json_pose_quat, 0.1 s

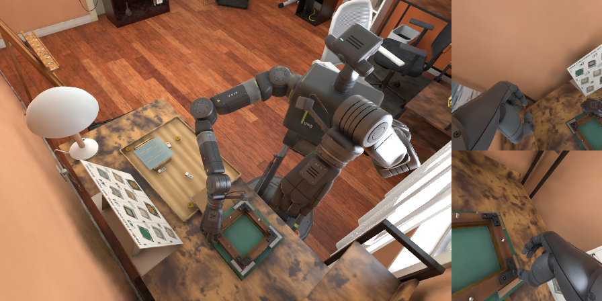R 558 -138 86, 0 0 -100, 91 42 0, 29, tips 15 25 124, 23 69 125, 6 69 126, -10 40 66, -22 39 60. L 581 34 621, 0 0 -100, -97 25 0, 6, tips 17 -32 106, 18 -62 108, 6 -43 74, -10 -41 66, -22 -39 59. Base. Camera 893 35 1145, -53 -27 -81, -56 82 8
{"right": {"position": [0.558, -0.138, 0.086], "rotation": [0.000, 0.539, 0.842, 0.002], "gripper": 0.029, "thumb": [0.015, 0.025, 0.124], "index": [0.023, 0.069, 0.125], "middle": [0.006, 0.069, 0.126], "ring": [-0.010, 0.040, 0.066], "little": [-0.022, 0.039, 0.060]}, "left": {"position": [0.581, 0.034, 0.621], "rotation": [0.001, -0.613, 0.790, 0.001], "gripper": 0.006, "thumb": [0.017, -0.032, 0.106], "index": [0.018, -0.062, 0.108], "middle": [0.006, -0.043, 0.074], "ring": [-0.010, -0.041, 0.066], "little": [-0.022, -0.039, 0.059]}, "base": [0.000, 0.000, 0.000]}

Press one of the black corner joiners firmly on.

{"right": {"position": [0.558, -0.138, 0.071], "gripper": 0.030, "thumb": [0.015, 0.024, 0.124], "middle": [0.007, 0.069, 0.125], "ring": [-0.010, 0.041, 0.066], "little": [-0.021, 0.039, 0.060]}, "left": {"thumb": [0.017, -0.032, 0.107], "index": [0.017, -0.062, 0.108], "little": [-0.021, -0.039, 0.059]}}
